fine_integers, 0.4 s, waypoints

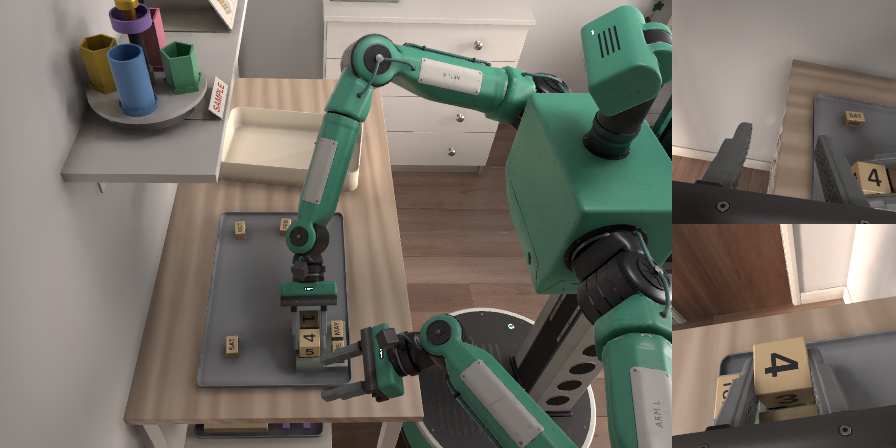R 580 188 75, -1 81 -59, 100 2 0, 39. L 548 319 191, 87 2 -49, 2 -100 -1, 54. Base. Camera 583 751 1060, -5 -66 -75, -100 4 4
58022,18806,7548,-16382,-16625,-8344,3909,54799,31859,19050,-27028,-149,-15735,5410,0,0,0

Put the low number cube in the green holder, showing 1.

58019,18792,6698,-16378,-16626,-8343,46,54793,31838,19057,-27022,-145,-15730,5410,-8,19,-1
